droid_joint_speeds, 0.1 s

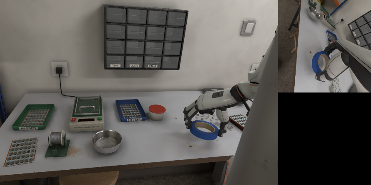R joints 37 -6 135 -111 -60 64, 451 -120 64, 22 -12 -97, 57 82 2, 103, tips 22 4 177, 34 127 178, 9 129 178, -14 59 81, -31 59 73. Torso joints 355. Camera -172 303 515, 89 -20 -41, -19 -98 7

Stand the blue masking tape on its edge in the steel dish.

[-0.09, -0.03, -0.27, 0.02, -0.55, 1.09, 0.35, 0.000, 0.000, 0.000, 0.000, 0.000, 0.000, 0.000, 0.000, 0.000, 0.000, 0.000, 0.000, 0.000, 0.000, 0.000, 0.000]
